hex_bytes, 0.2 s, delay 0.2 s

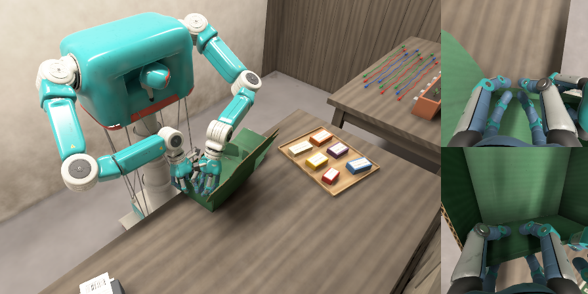R -134 848 711, 20 96 -18, 2 -19 -98, 19, tips 0 -16 120, 19 0 121, 0 16 120, -16 0 118. L -74 799 654, -29 85 -44, -93 -37 -10, 18, tips 0 17 123, 16 0 123, 0 -14 122, -14 0 122. Base. Camera 1676, -1 67 74, 100 2 0

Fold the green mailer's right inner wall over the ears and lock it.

800800800800800800DA78008008008008008008008008008008008008398387A880080080089F8008188008188008008007C87F17CF8007F6800800800
